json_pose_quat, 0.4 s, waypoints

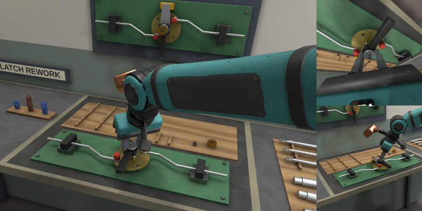R 386 370 68, 32 26 -91, -63 78 0, 33. Camera -165 187 480, 87 18 -45, 23 -97 5
{"arm": {"position": [0.386, 0.370, 0.068], "rotation": [0.199, -0.326, 0.921, 0.072], "gripper": 0.033}}

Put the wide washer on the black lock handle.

{"arm": {"gripper": 0.044}}
